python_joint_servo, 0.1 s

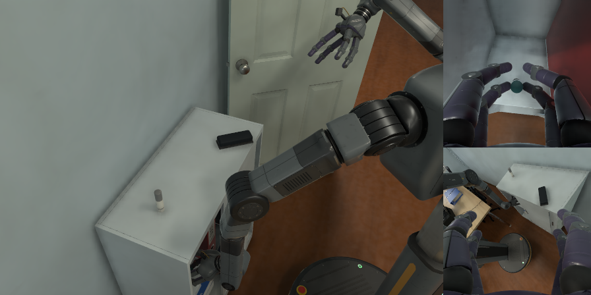R joints 55 40 -37 111 112 -87 79, 553 7 1245, -22 76 -62, 92 -5 -40, 151, tips 22 -87 176, 22 87 176, -22 87 176, -22 -87 176. L joints 24 58 -118 61 -26 -50 -89, 327 660 560, 50 59 -64, 76 -65 0, 19, tips 22 19 176, 22 -19 176, -22 -21 176, -22 20 176. Torso joints 744. Camera -397 800 1883, 68 -27 -68, -37 -93 0
right.servo_j([0.968, 0.702, -0.650, 1.935, 1.950, -1.527, 1.370])
right.gripper.move(0.151)
right.move_thumb(0.022, -0.087, 0.176)
right.move_index(0.022, 0.087, 0.176)
right.move_middle(-0.022, 0.087, 0.176)
right.move_ring(-0.022, -0.087, 0.176)
left.servo_j([0.411, 1.007, -2.060, 1.057, -0.457, -0.878, -1.558])
left.gripper.move(0.019)
left.move_thumb(0.022, 0.019, 0.176)
left.move_index(0.022, -0.019, 0.176)
left.move_middle(-0.022, -0.021, 0.176)
left.move_ring(-0.022, 0.020, 0.176)
torso.move(0.744)

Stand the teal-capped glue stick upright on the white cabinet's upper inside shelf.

left.servo_j([0.419, 1.037, -2.056, 1.105, -0.462, -0.894, -1.573])
left.gripper.move(0.020)
left.move_index(0.022, -0.020, 0.176)
left.move_middle(-0.022, -0.018, 0.176)
left.move_ring(-0.022, 0.017, 0.175)
